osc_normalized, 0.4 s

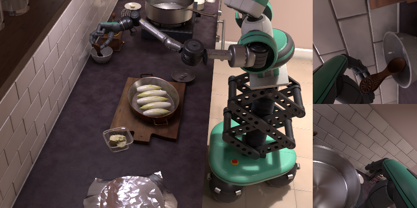R 458 -220 286, 35 -6 -94, 92 -16 35, 96, tips 15 -12 123, 21 106 124, 4 106 125, -13 107 122, -28 104 102. L 822 256 119, 32 83 -46, -95 31 -10, 32, tips 15 -22 124, 24 -68 125, 6 -69 125, -10 -43 56, -22 -42 51. Camera 314 1981 1176, 10 -78 -62, -99 -15 3

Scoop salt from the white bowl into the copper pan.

[0.000, 0.000, 0.000, 0.000, 0.000, 0.000, -1.00, 0.000, 0.000, 0.000, 0.000, 0.000, 0.000, 0.000, 0.000, 0.000, 0.000, 0.000, 0.000, 0.000, 0.000, 0.000, -0.002, -0.022, -0.120, 0.054, 0.002, 0.026, 0.64, 0.000, 0.000, 0.000, 0.000, 0.000, 0.000, 0.000, 0.000, 0.000, 0.000, 0.000, 0.000, 0.000, 0.000, 0.000]
